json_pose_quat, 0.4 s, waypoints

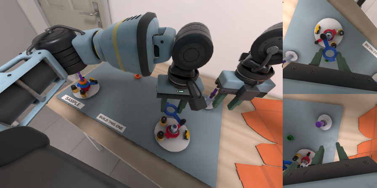R 540 -138 106, 1 0 -100, 21 -98 0, 39. L 459 22 106, 0 0 -100, -29 96 0, 44. Base. Head 22 47. Camera 216 30 414, 63 26 -73, 38 -93 0
{"right": {"position": [0.540, -0.138, 0.106], "rotation": [0.001, -0.994, -0.106, -0.004], "gripper": 0.039}, "left": {"position": [0.459, 0.022, 0.106], "rotation": [0.001, -0.146, 0.989, 0.000], "gripper": 0.044}, "base": [0.000, 0.000, 0.000], "head": [0.386, 0.821]}

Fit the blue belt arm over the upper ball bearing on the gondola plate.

{"left": {"position": [0.422, -0.006, 0.094], "rotation": [-0.005, -0.078, 0.997, -0.001], "gripper": 0.034}, "head": [0.383, 0.821]}
